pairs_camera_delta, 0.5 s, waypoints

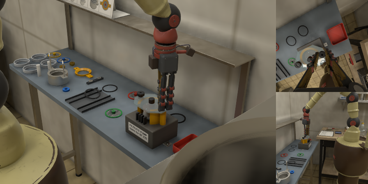R 81 32 1190, 0 88 48, 31 45 -84, 24. Camera 748, 0 -88 -48

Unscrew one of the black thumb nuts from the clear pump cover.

position x=+0 y=-1 z=+0 rotation rx=+0.0 ry=+0.3 rz=+0.3 grip=+15
